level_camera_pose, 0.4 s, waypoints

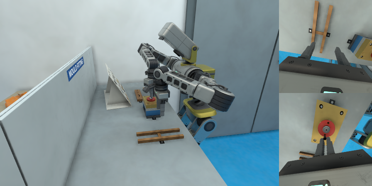R 75 425 989, 0 100 -1, 81 1 59, 9. L 101 423 774, 0 100 0, -13 0 99, 67. Base. Camera 568, -1 38 92, 100 3 0
R519606497500600499581501559009 L525606443500600500487500599067 B500500500

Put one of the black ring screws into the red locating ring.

R519607497500600500581500559000
